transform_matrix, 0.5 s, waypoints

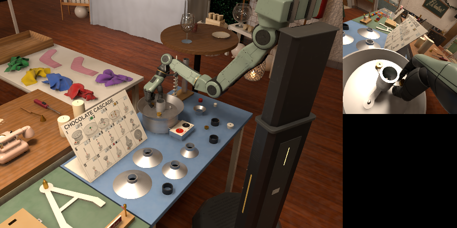R 526 333 121, -16 -2 -99, -10 99 -1, 14, tips 22 34 148, 20 81 150, 8 53 90, -13 48 79. Base. Camera -891 996 1113, 73 -40 -56, -46 -89 3
matrix: -0.981 -0.104 -0.163 0.526 -0.101 0.995 -0.022 0.333 0.164 -0.006 -0.986 0.121; gripper: 0.014; thumb: 0.022 0.034 0.148; index: 0.020 0.081 0.150; middle: 0.008 0.053 0.090; ring: -0.013 0.048 0.079
base: 0.000 0.000 0.000

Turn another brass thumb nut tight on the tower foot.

matrix: -0.980 -0.104 -0.167 0.560 -0.102 0.995 -0.025 0.337 0.169 -0.007 -0.986 0.121; gripper: 0.016; thumb: 0.019 0.031 0.149; index: 0.020 0.081 0.149
